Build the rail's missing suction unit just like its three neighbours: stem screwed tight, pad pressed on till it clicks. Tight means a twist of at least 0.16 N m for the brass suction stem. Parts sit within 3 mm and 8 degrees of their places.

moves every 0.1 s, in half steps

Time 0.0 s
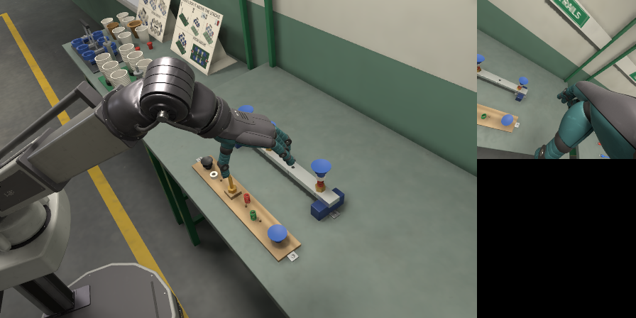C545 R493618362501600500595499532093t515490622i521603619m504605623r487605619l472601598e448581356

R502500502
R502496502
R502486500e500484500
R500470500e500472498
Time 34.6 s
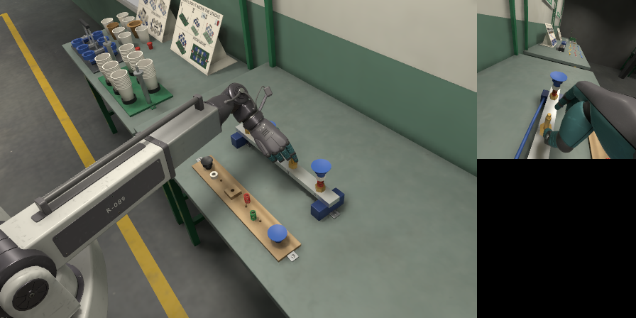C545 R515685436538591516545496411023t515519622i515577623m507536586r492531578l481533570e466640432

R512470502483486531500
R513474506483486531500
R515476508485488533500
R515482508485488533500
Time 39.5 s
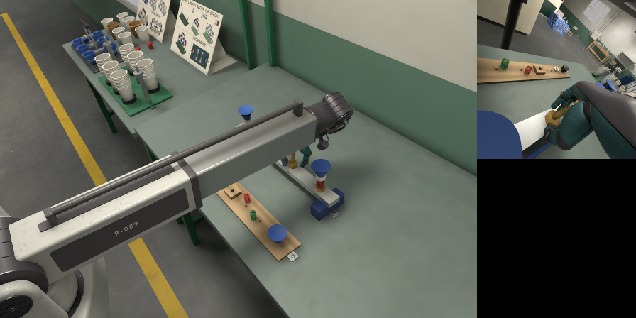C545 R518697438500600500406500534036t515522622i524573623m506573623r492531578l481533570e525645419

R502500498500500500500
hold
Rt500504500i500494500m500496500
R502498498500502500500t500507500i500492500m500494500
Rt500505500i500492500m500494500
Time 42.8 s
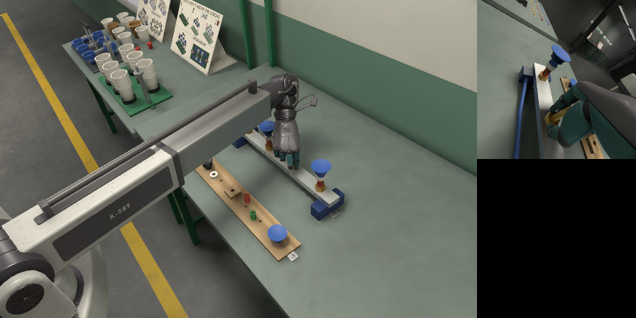C545 R517697438501600500493500400019t514529622i524563623m506563622r492529564l483531556e498646448

hold
hold
Rt504510497i499495499m500498499
R504500499500498500500t500501500i500499500m500499500r500500499
Rt500499500i500501500m500501500r500500499
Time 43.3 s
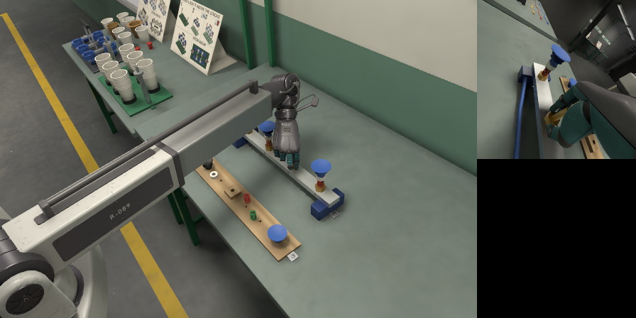C545 R518697438500600500493500400021t513528622i524564623m506564623r492529564l483531556e499646448

R504500499500496500500r499500500
R504500499500486500500t501499500i500501500m500501500r499500500
R504500499500470500500i500501500m500501500r500500499
R502500500500438500500t501496500i500505500m500505500r501500500
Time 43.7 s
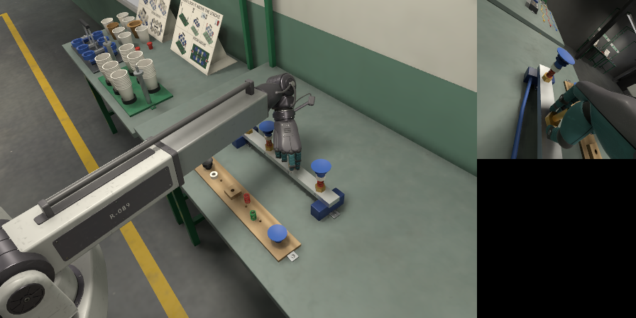C545 R518697438500600500511500401025t513526622i524565623m506566623r492529564l483531556e496645447

R502500500500406500500t502493500i500509500m501509500r500500503l500500506
R502500498500394500500t501495500m501508499r499501510l500500509
R500500498502390500500t501499500m500504500l500499508
R500498498502390500500i500501500r499501505l500501505
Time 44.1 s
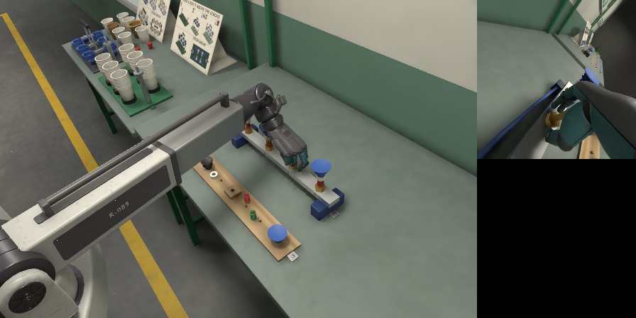C545 R518697438499600500579501438038t515521622i524573623m506574623r492529573l482531565e480645436

R500498498502388500500m500499500r500501503l500502504
R500500498502388500500m500499500r500501503l500502505
R500500498504390499500r500501503l500500504
R500498498504392499500r500501502l500500503
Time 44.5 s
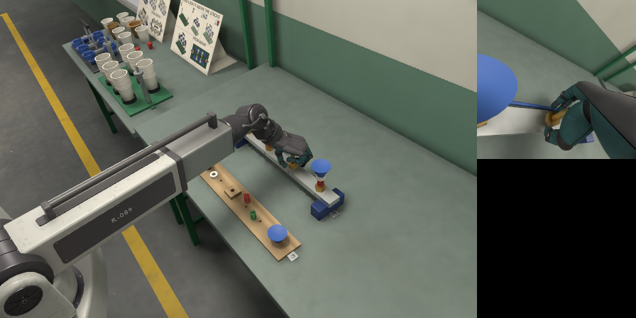C545 R518698438499600499598501517036t515522622i524573623m506573623r492531577l482532569e474645415

R502498498504394499500
R504498497504396499500
R504498497504396501500
R504498497502392502500
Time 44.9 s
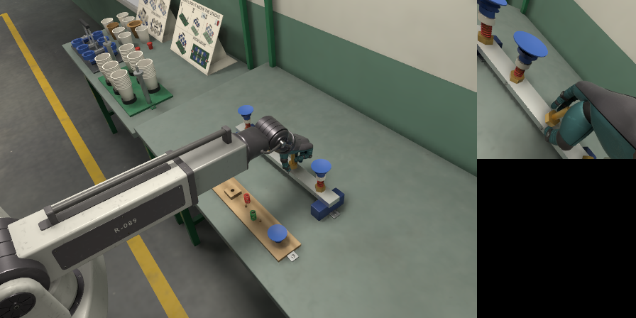C545 R518697438500600498557501582036t515522622i524573623m506573623r492531578l482532570e483645400

R504498499502390502500
R502498500505390503500
R502498500505390503500
R504498499503388504500
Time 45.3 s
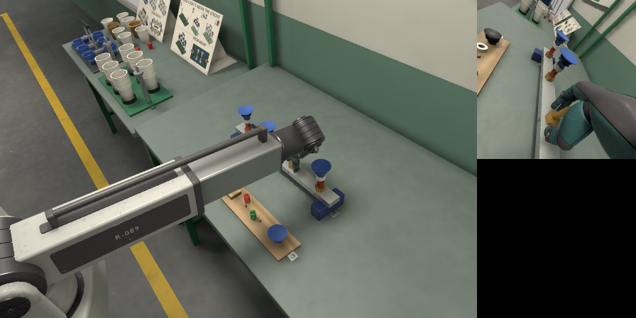C545 R518698438502600499478501597036t515522622i524573623m506573623r492531578l482532570e503645398

R504498499501388504500
R502498500501390504500
R502498498499390504500
R502498498499390504500
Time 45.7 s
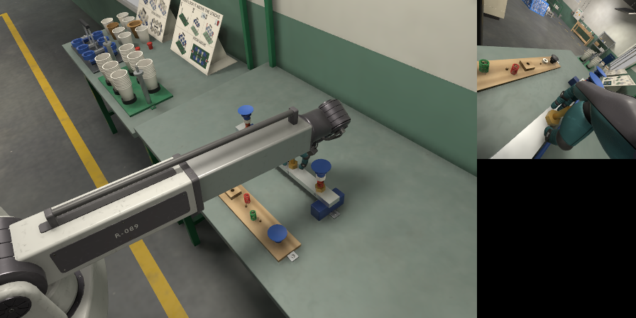C545 R518697438502600500413501548036t515522622i524573623m506573623r492531578l482532570e521645412

R502498500499392504500
R502496500498426502500
R502496500498470502500
hold
